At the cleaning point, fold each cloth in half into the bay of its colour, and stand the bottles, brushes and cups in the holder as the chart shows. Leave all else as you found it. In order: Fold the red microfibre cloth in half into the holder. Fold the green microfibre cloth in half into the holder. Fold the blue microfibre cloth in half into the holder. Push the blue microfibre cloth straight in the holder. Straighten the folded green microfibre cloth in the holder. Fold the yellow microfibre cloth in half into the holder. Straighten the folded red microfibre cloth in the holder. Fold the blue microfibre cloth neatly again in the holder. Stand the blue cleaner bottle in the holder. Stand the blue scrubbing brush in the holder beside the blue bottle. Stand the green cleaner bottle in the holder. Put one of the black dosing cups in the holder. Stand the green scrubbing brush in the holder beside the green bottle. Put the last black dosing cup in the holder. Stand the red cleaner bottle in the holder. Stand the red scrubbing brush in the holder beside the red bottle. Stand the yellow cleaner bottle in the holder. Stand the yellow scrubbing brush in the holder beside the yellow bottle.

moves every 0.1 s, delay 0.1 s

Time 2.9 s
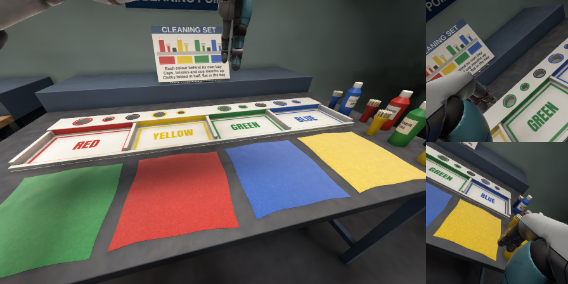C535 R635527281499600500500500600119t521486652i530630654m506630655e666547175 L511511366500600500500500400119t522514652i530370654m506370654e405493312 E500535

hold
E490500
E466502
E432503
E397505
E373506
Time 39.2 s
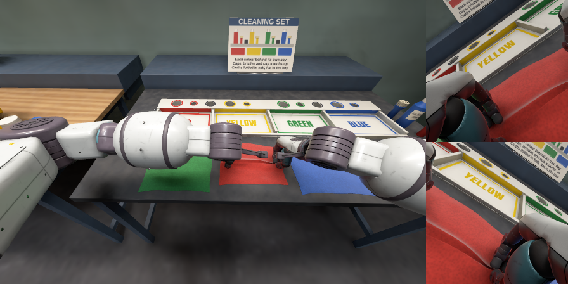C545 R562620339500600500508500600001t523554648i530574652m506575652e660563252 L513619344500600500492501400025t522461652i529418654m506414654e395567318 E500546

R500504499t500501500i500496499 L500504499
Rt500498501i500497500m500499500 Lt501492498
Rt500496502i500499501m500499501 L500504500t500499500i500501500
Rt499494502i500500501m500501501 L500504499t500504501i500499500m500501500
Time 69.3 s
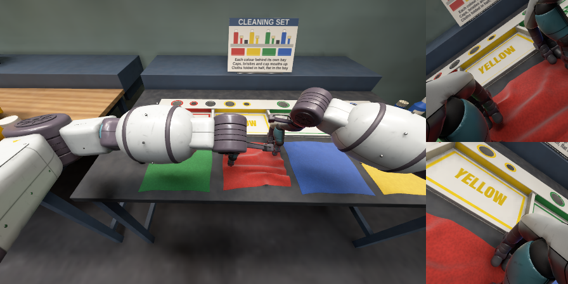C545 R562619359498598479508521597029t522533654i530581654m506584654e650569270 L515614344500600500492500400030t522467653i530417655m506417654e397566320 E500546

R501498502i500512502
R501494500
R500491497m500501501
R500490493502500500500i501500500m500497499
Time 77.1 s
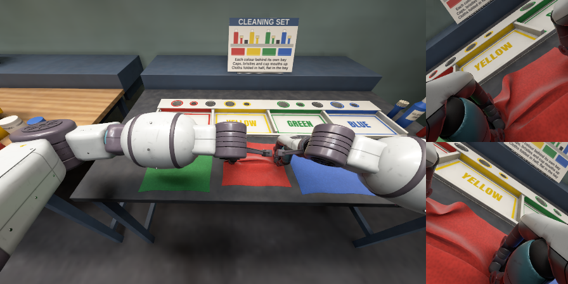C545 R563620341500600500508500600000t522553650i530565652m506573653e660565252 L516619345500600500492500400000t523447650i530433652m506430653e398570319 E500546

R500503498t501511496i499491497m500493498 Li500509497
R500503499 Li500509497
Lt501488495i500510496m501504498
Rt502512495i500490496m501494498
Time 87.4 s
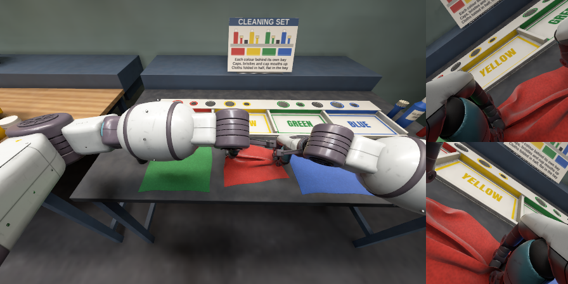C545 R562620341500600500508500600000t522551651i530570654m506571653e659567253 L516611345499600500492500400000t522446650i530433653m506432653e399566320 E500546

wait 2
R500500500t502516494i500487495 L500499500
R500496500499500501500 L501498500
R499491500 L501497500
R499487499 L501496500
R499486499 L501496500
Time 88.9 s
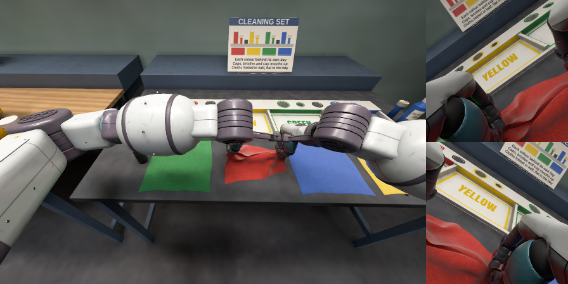C545 R562607341500600500508500600000t523551651i531570654m506570653e659563255 L517605345500600500492500400000t522446650i530433653m506432653e400564321 E500546

R500486500 L500485500
R500485500 L500485500
R500485500 L500485500
R500485500e500492504 L500485500
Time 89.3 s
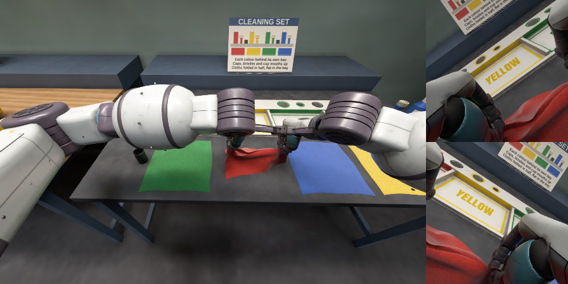C545 R562601341500600500508500600000t523551651i531570654m506570653e659562256 L516599345500600500492500400000t522446650i530433653m506432653e400560322 E500546

R500486500 L500485500
R500485500t501516494 L500485500
R500485500 L500485500
R500485500 L500486500
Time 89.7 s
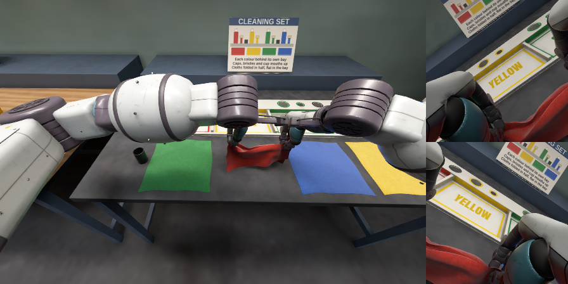C545 R562594341500600500508500600000t522551651i531570654m506570653e659559257 L517593345500600500492500400000t522446650i530433653m506432653e401557323 E500546

R500486500 L500486500e500490502
R500485500m501495498 L500485501e500489502
R500485500 L500485500e500490502
R500485500 L500485500500500500500
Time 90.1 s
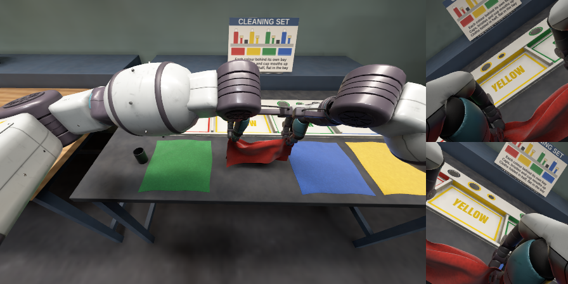C545 R562589341500600500508500600000t522552651i531570654m506570653e659557258 L516587345500600500492500400000t522446650i530433653m506432653e401553324 E500546

R500486500 L500486500
R500488501 L500488500
R500491501 L500492500
L500495500
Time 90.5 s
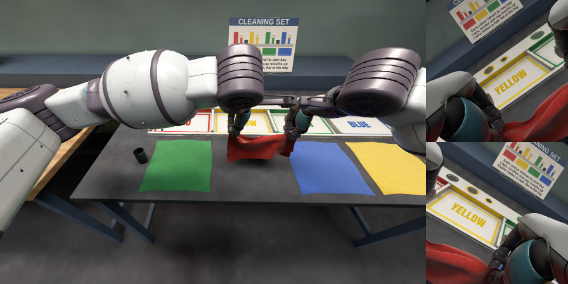C545 R562584341500600500508500600000t523552651i531570654m506570654e659556260 L516582345500600500492500400000t522446650i530433653m506432653e402551324 E500546

hold
hold
hold
hold
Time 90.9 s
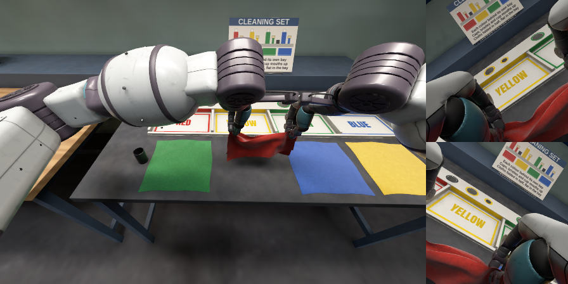C545 R562582341500600500508501600000t523552651i531570654m506570654e658556260 L516580345500600500492500400000t522446650i530433653m506432653e402550325 E500546

hold
hold
hold
hold
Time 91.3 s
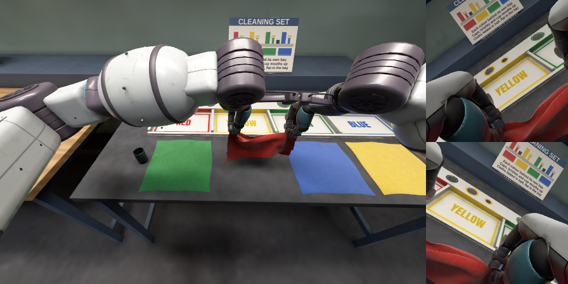C545 R562582341500600500508501600000t523552651i531570654m506570654e658556260 L516580345500600500492500400000t522446650i530433653m506432653e402550325 E500546

hold
hold
hold
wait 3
R496499504 L496500504
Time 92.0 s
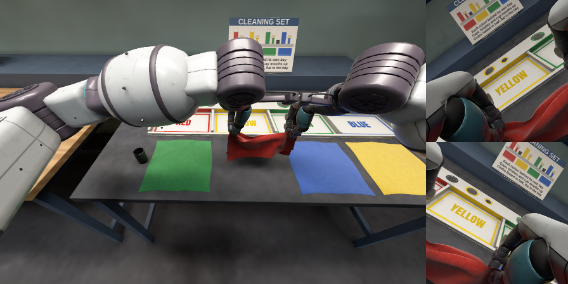C545 R562582341500600500508501600000t523552651i531570654m506570654e658556260 L516580345500600500492500400000t522446650i530433653m506432653e402550325 E500546

R491499508 L491500508
R484500514 L484500514
R479500518 L479500518
R477499520500499500500 L477500520500499499500e478497490
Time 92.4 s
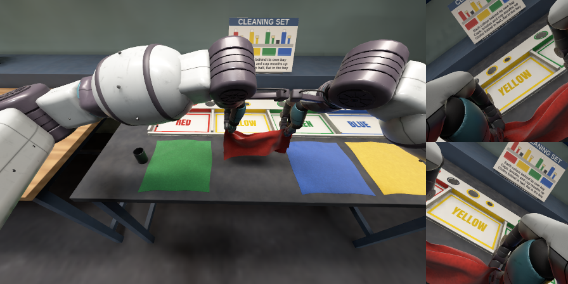C545 R557582345499600499508501600000t523552651i531570654m506570654e656558265 L512580348499600500492500400000t522446650i530433653m506432653e399550323 E500546

R477499521 L477500520
R478500520e481504528 L478499519
R478499520e480503527 L478499519
R478498520 L478499519501499500500
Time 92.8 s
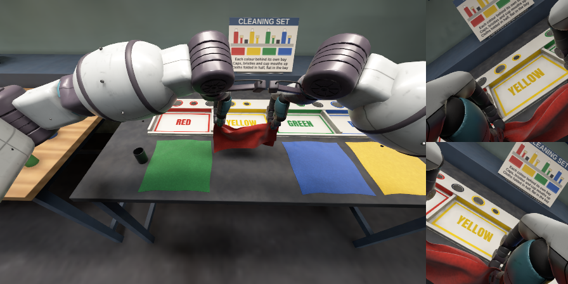C545 R549581353500600499507501600000t523552651i531570654m506570654e648561278 L503580356500600500493500400000t522446650i530433653m506432653e390549319 E500546

R478500520500499500500 L478500519
R478500520 L477500520
R478499520 L477500520
R478499520 L478499519500499500500
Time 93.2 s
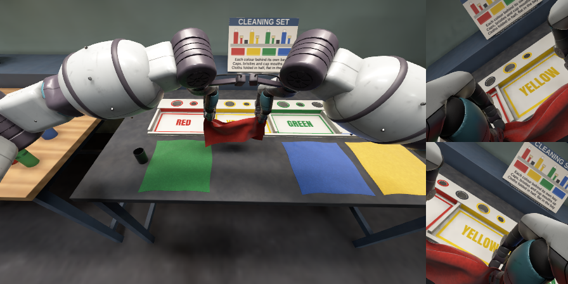C545 R540581362500600499506501600000t523552651i531570654m506570654e639563288 L494580364500600500494500400000t522446650i530433653m506432653e383550315 E500546

R478499520501499500500 L478499519
R478499520 L478499519e486497491
R478499520 L478500519e487497491
R478500520 L477499520e487497491
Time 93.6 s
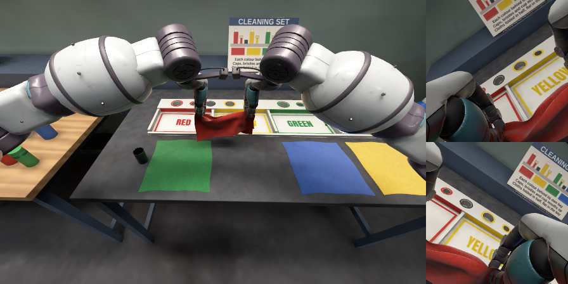C545 R531581370500600499505501600000t523552651i531570654m506570654e630564297 L486580372500600500495500400000t522446650i530433653m506432653e377549311 E500546

R478500520 L477499520501499500500e488499491
R478500520500499500500 L477499520e490499492
R478498520 L478500519e490499492
R478499520501499500500 L478500519500499499500
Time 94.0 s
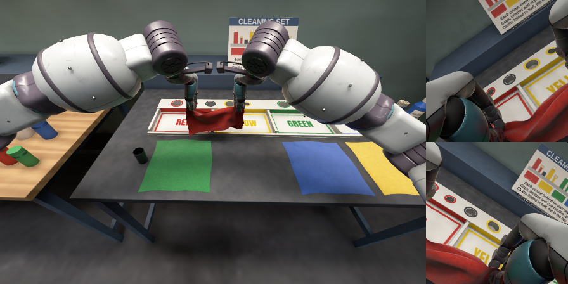C545 R522581378500600499504501600000t523552651i531570654m506570654e621565305 L476579380500600500496500400000t522446650i530433653m506432653e372548308 E500546

R478500520 L478500519
R478499520e478496515 L478499519
R477499520e479495514 L478500519
R478498520501499500500 L477499519
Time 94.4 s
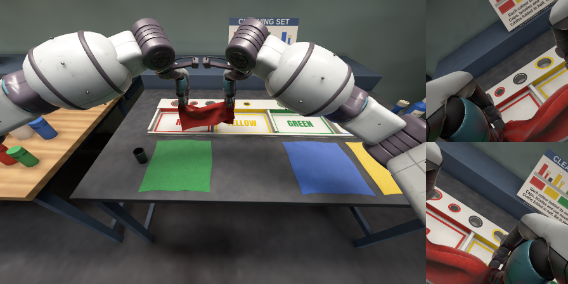C545 R514581385500600499504501600000t523552651i531570654m506570654e612564311 L469579387501600500496500400000t522446650i530433653m506432653e369548305 E500546

R478500519 L477500519501499500500
R478499520 L478500519
R478499520 L479500520500499500500
R479500521500499501500 L479499520
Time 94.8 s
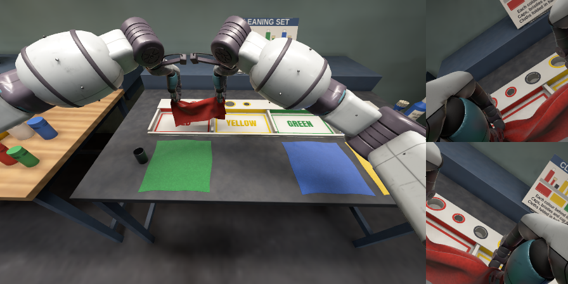C545 R504580394501600499503501600000t523552651i531570654m506570654e603563317 L459579396501600500497500400000t522446650i530433653m506432653e366548303 E500546

R479501521 L479500521e497497498
R481501522 L480501522e498497499
R482502522 L481502523e500499500
R483502524 L483502524e502499502
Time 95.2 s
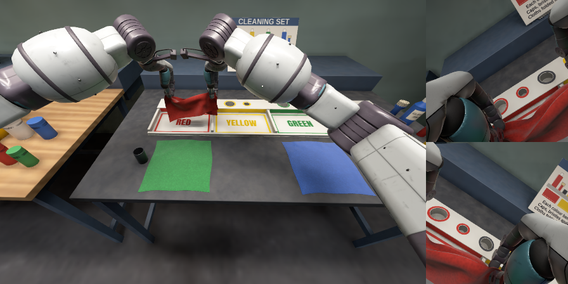C545 R496580403500600499502501600000t523552651i531570654m506570654e593561322 L451579404501600500497500400000t522446650i530433653m506432653e365547302 E500546

R483503524 L483504524
R484504524501500500500e478495508 L484504524
R484504525e479494507 L484504524
R485504525e478494507 L485503525
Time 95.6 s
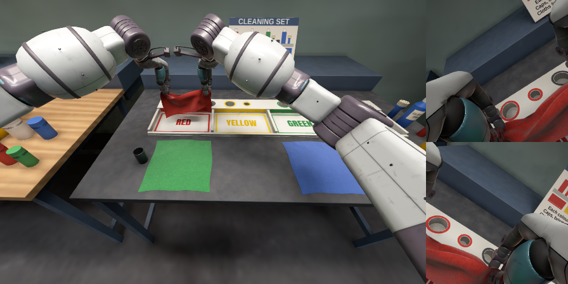C545 R490582413500600499502501600000t523552651i531570654m506570654e584560325 L444581414501600500497500400000t522446650i530433653m506432653e366547303 E500546

R486504524 L484504524
R487503520 L487502520
R490502514 L490502515
R495501507 L495501508
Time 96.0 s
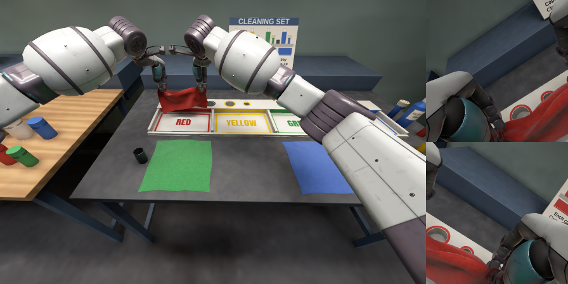C545 R484583422500600499502501600000t523552651i531570654m506570654e574557328 L438582423501600500497500400000t522446650i530433653m506432653e369547306 E500546

hold
hold
hold
hold
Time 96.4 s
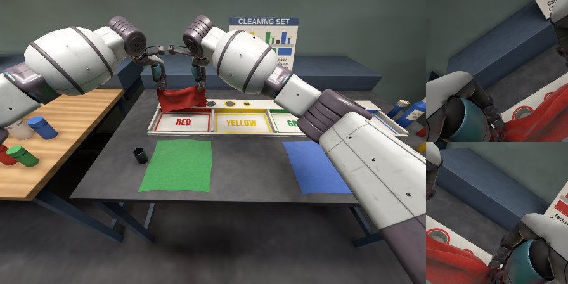C545 R483583423500600500502500600000t523552651i531570654m506570654e572557328 L437582424501600500497500400000t522446650i530433653m506432653e370548306 E500546

hold
hold
hold
R500501503 L501501502
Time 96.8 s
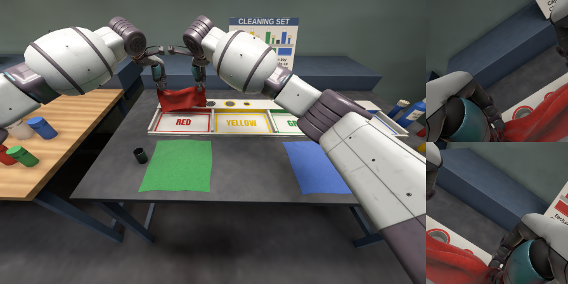C545 R483583423500600500502500600000t523552651i531570654m506570654e573557328 L437582424501600500498500400000t522446650i530433653m506432653e370548306 E500546

R500502506 L500502505501499500500
R500504510501500500500 L500504509
R501505512502500500500 L500504512502500501500
R501506513502500500500 L501505513
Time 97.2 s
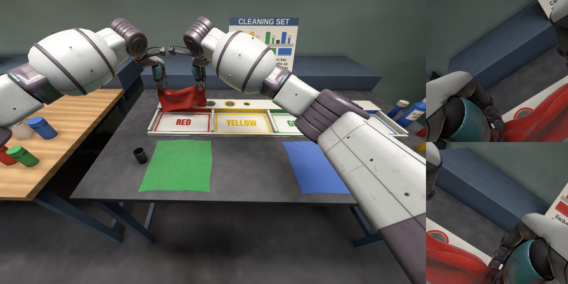C545 R483584426500600501502499600000t523552651i531570654m506570654e571557329 L437583427501600501498501400000t522446650i530433653m506432653e371548307 E500546

R501505513502500500500 L500505513502500500500
R501505513502500500500 L500505513
R500505512502500500500 L500505512502499500500
R500506510502500500500 L500506509
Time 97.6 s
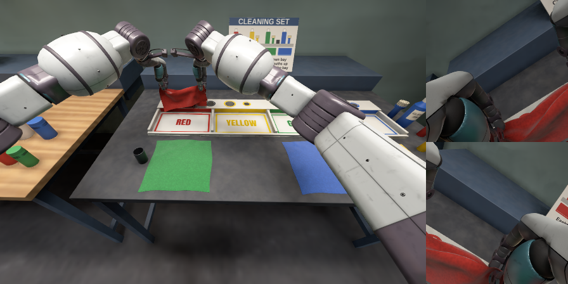C545 R484586431500600503502497600000t523552651i531570654m506570654e569558329 L437585432500600503498503400000t522446650i530433653m506432653e374549309 E500546

R500507506502500500500 L500507506502500501500
R500509502503500500500 L500509502503500500500
R500510498503500500500e507505498 L500510498503500500500
R500511495503500501500 L499512495503500500500e492504493
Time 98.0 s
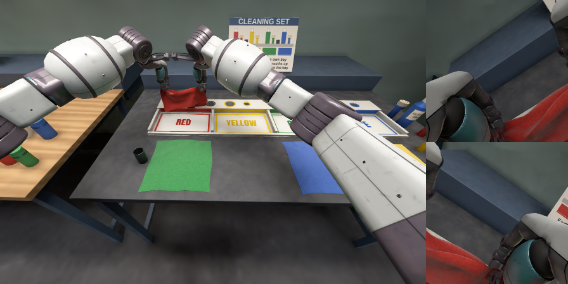C545 R484589433500600506502494600000t523552651i531570654m506570654e569559329 L438588434500600506499506400000t522446650i530433653m506432653e375551310 E500546

R500511493 L500511493
R501512492502500500500 L500512491502500500500
R501512491502500500500 L500512491502500500500
R500511491502500500500 L500512491502500500500
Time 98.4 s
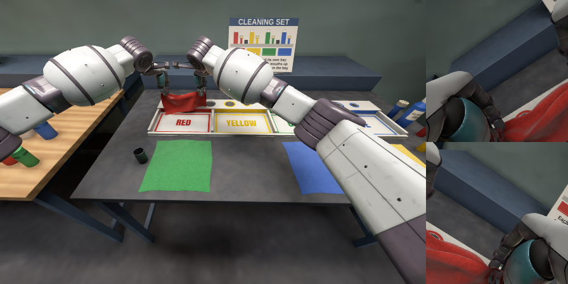C545 R484594431500600509502491600000t523552651i531570654m506570654e572563327 L437592432500600509499509400000t522446650i530433653m506432653e372553307 E500546

R499510490502500500500 L499510490502500500500
R500509489502500500500 L500509488502500500500
R500509488502500500500 L500509488502500500500
R500509488502500500500 L500509488502500499500
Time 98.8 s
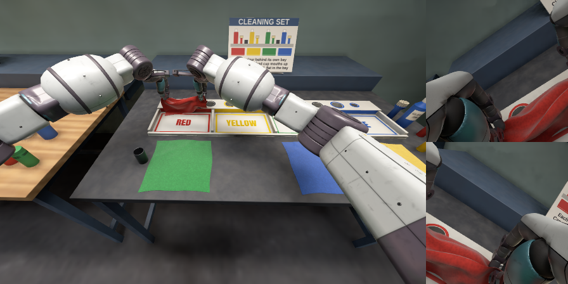C545 R484598427500599512502488599000t523552651i531570654m506570654e576567326 L437597428499599512499512401000t522446650i530433653m506432653e368556303 E500546

R500509488502500500500 L500509488502500499500
R500509488502500499500 L500509488502500500500
R500508488503500499500 L499509488502500500500
R500509488 L499508488503500500500
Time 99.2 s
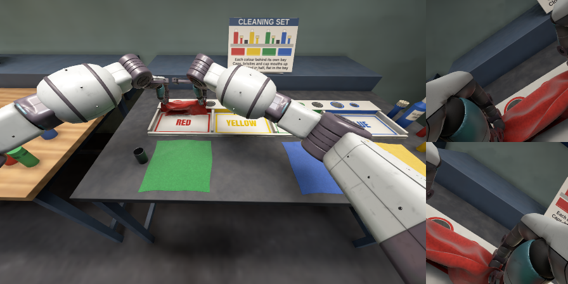C545 R484602422500599515502485599000t523552651i531570654m506570654e579570324 L437601423500599516499516401000t522446650i530433653m506432653e365559300 E500546

R500509488502500500500e509506496 L500509487e490502490
R499509488502500500500e509505496 L500509488502500500500
R500508488503500500500 L500508488502500500500
R500508488 L500508488503500500500
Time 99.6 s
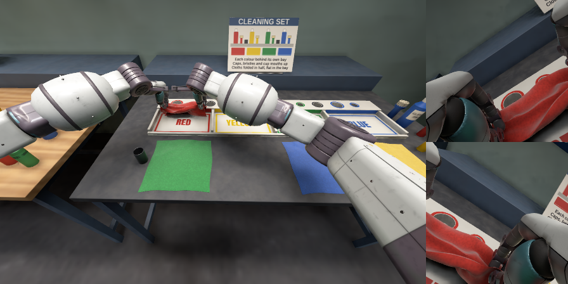C545 R484605417500598519502481598000t523552651i531570654m506570654e582573322 L437604418500598519499519402000t522446650i530433653m506432653e361560296 E500546

R500508487502500500500 L500507487
R500507487502500500500 L499507487502500500500
R499508487502500500500 L500508487502500500500
R500507488502500500500 L500508487502500500500
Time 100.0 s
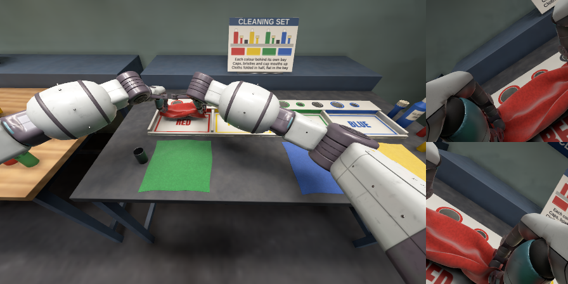C545 R484608412500597522502478597000t523552651i531570654m506570654e585576320 L437607413500597522499522403000t522446650i530433653m506432653e358562292 E500546

R500507487502500500500 L500508487502500500500
R500507487502500500500 L500507487502500500500
R500508487502500500500e506505496 L500507487503501500500
R500508487503500500500e506504496 L500507487
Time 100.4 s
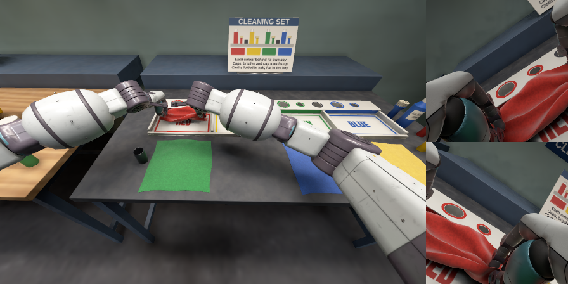C545 R483611407500597525502475597000t523552651i531570654m506570654e587579318 L437610408500597525499525403000t522446650i530433653m506432653e355564288 E500546

R500507487 L500508487502500500500
R499507487502500500500 L500507487502500500500
R500507488502500500500 L500508487502500500500
R500507487503500499500 L499506487503500500500e493501490
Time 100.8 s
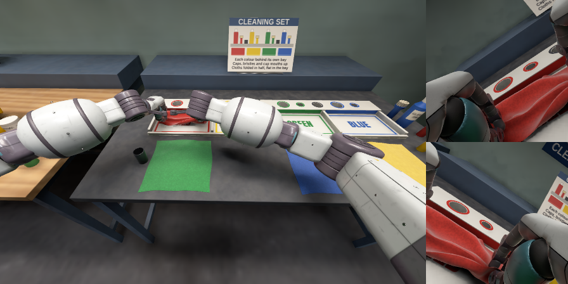C545 R483613403500596528502472596000t523552651i531570654m506570654e590582316 L437612403500596528498528404000t522446650i530433653m506432653e352566283 E500546

R500506486503500500500 L500506487503500500500e493501490
R500506486503500500500 L500507486503500500500e493502489
R500507487502500500500t501516494 L500506486502500499500
R500506489502501500500 L499505489502500500500
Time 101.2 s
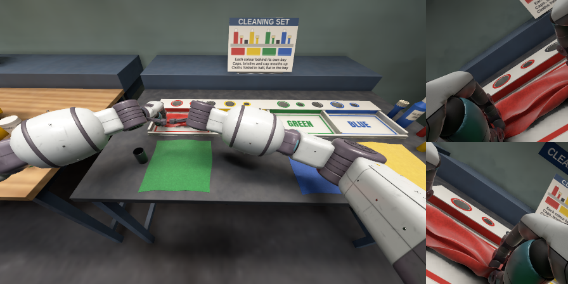C545 R483616397500595533501467595000t523552651i531570654m506570654e592585314 L437615398500594533498533406000t522446650i530433653m506432653e349567279 E500546

R500504492 L500504492
L501503496501500500500
R500501499500500499500m500494497
hold
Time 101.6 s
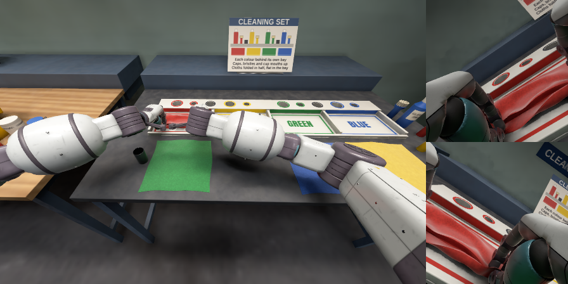C545 R483617394500594534502466594000t523552651i531571654m506570654e593587312 L437616395500594535498535406000t522446650i530433653m506432653e348568276 E500546

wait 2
Rt501513495i499489496m500496498 Lt502490497i500509497m500503499
Rt501510497i499491497m500497499 Lt501492497i500507497
Rt500508497i499492497 L499500499t501494498i500506498m500502499
R500499499t500502500i499496499m500499500 Lt500501500i499502499m500499500
Rt499493501i499502500m500504500 Lt500510503i500495501m500495501
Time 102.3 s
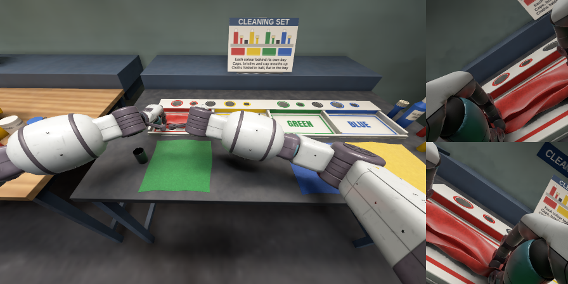C545 R483618394501594534502466594000t522552651i530571654m506570654e592587312 L437616395500594534498534406000t522445650i530433653m506431653e348568276 E500546

R500499498t499490502i500504501m500505501 L500500499t500513503i500493501m500494501
Rt499490502 L500500498m500494502
R501500499t500492501i500505501m500504501 Lt500508501i500494501m500495501
R501500499501500500500i500503500m500502500 Lt500507501
